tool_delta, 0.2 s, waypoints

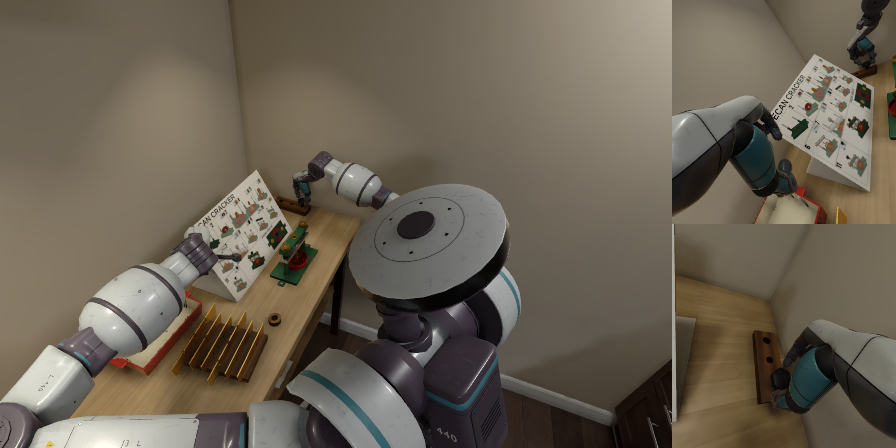R -99 937 1337, 0 100 0, -56 0 83, 30, tips 21 23 153, 22 93 154, 9 55 93. L -357 778 778, -20 94 27, 32 32 -89, 23, tips 24 -28 133, 25 -89 136, 9 -54 93. Base. Camera 1011, 4 63 78, 100 -6 0

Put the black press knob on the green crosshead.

R500500508500500500501t500500500i500500500m500500500 L500500500500500500499t500500500i500499500m500500500
